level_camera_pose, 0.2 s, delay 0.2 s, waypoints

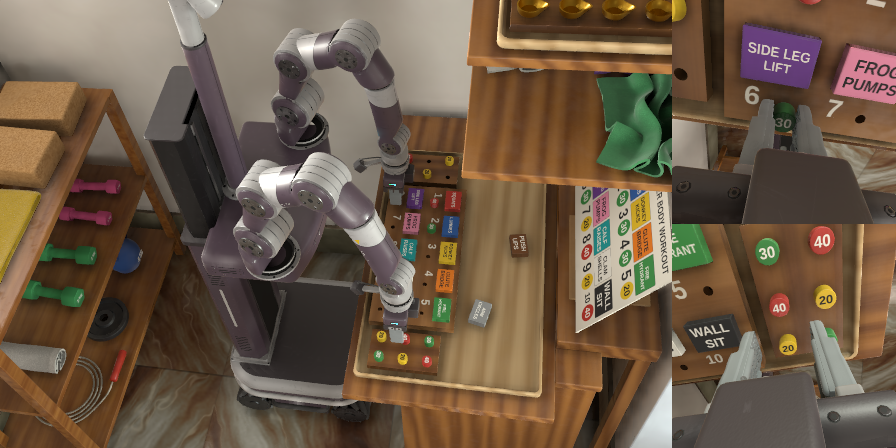R -19 1568 828, -1 100 1, -17 1 -99, 47. L -7 1608 1227, -1 100 0, -17 0 -99, 20. Base. Camera 2443, -8 81 58, 99 10 0
R495892457499600501483501401047 L498902557499600500483500401020 B500500500

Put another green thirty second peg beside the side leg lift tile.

L498905557499600499483499401000
